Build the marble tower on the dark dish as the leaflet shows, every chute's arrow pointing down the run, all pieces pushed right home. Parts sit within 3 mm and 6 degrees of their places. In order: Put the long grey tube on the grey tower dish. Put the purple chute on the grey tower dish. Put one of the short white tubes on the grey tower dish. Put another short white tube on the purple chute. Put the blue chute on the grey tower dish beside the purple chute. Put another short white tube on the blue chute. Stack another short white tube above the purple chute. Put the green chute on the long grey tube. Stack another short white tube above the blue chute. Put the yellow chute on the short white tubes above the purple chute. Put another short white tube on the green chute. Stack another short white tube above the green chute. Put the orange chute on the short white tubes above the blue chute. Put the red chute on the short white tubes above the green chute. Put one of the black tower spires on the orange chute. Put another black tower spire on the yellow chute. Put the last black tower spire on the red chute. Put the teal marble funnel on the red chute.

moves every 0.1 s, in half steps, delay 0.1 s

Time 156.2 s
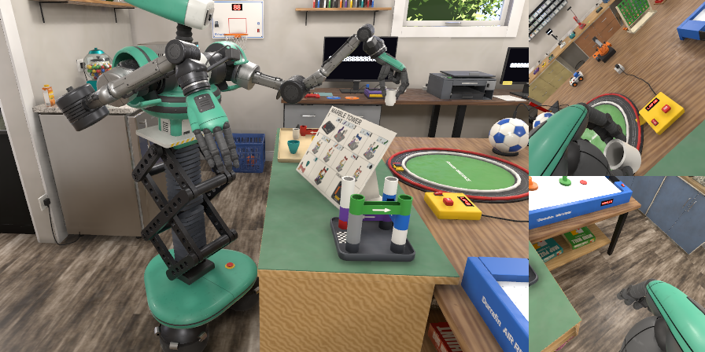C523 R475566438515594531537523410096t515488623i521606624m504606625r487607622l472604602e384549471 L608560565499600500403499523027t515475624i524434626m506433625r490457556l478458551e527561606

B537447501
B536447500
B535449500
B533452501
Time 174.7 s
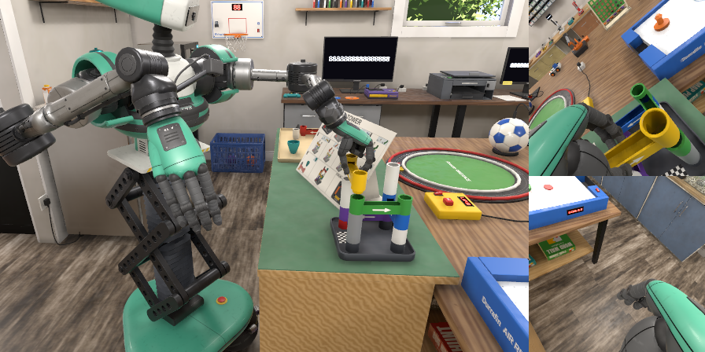C523 R472566385515594531538523410096t515488623i521606624m504606625r487607622l472604602e382549418 L557594475499600502400499503021t515472624i524436626m506436625r490457556l478458551e529543562

L500522500
L500516500
L498512501
L498510501
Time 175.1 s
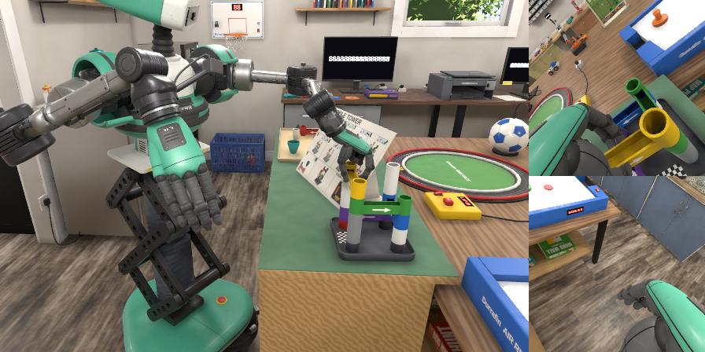C523 R472566385515594531538523410096t515488623i521606624m504606625r487607622l472604602e382549418 L557599475499600501400499503021t515472624i524436625m506436625r490457556l478458551e529545562

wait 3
Lt501482494i499509497m499509496
L500504500t500494499i500503499m500503499
L500502500t500501500i500499500m500499500
Lt500501500
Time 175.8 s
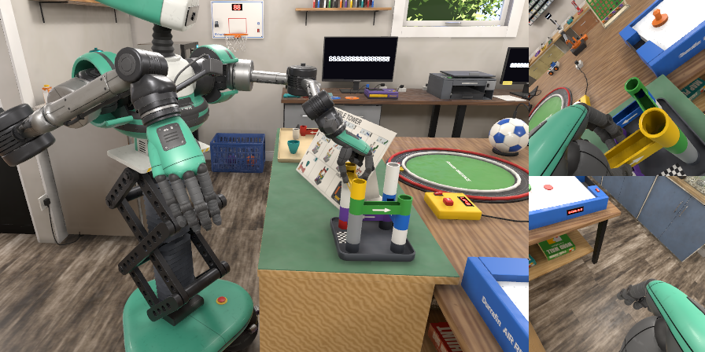C523 R472566385515594531538523410096t515488623i521606624m504606625r487607622l472604602e382549418 L557599475499600501400499503025t515474624i524435626m506435625r490457556l478458551e529545562

L498500501t500501500i500498500m500498500
L499494503t500502500i500497500m500498500
L501478509t500505500i500493500m500494500r500501501l500501501
L502458521t500510500i500489500m500489500r500501502l500500503
L504438543t500513500i500486500m500485500r500502506l500501504e507470543
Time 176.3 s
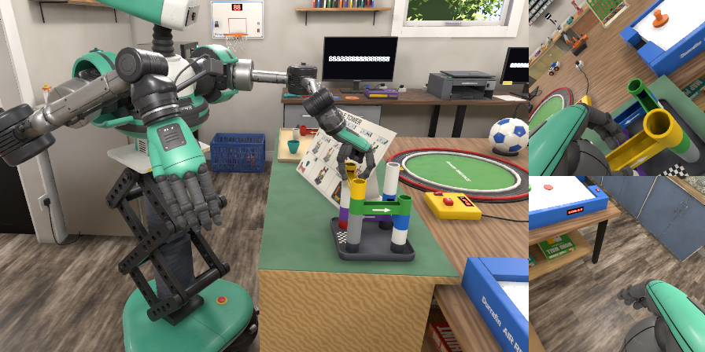C523 R472566385515594531538523410096t515488623i521606624m504606625r487607622l472604602e382549418 L557594477499600501400499503036t515479624i524428626m506429625r490458557l478459552e530544564

L506426568r500501504l501502506e508464567
L509438597500498500500t500505500r500501507e506474592
L509456619500496500500r500501505l500500502e499488611
L508466629500494500500r500501503l500500502e489492618
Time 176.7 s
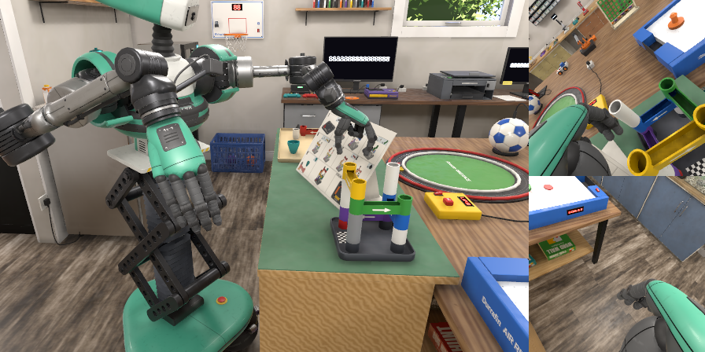C523 R472566385515594531538524410096t515488623i521606624m504606625r487607622l472604602e381549418 L560581497500600501400500502056t515489624i524418626m507417625r490459564l478461558e531538583

L506470630501492502500r500500502
L504474629501492502500r500500501
L502474630501490502500
L500476631501488502500
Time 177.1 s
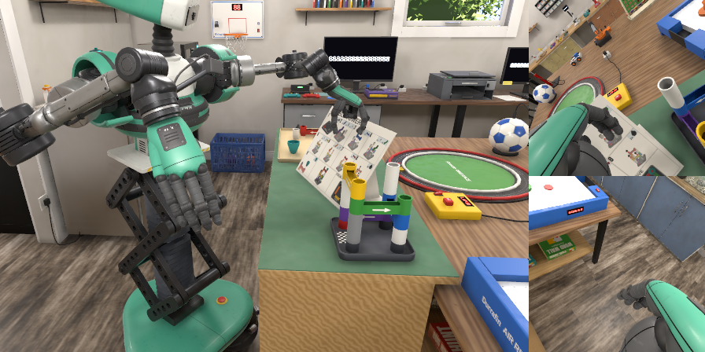C523 R472566385515594531538523410096t515488623i521606624m504606625r487607622l472604602e381549418 L561575525500600500400500496056t515489624i524418626m507417625r490460566l478461559e524538608

L500478631501486502500l501500501
L500480631501484502500
L499480633501484502500
L497480634501482502500
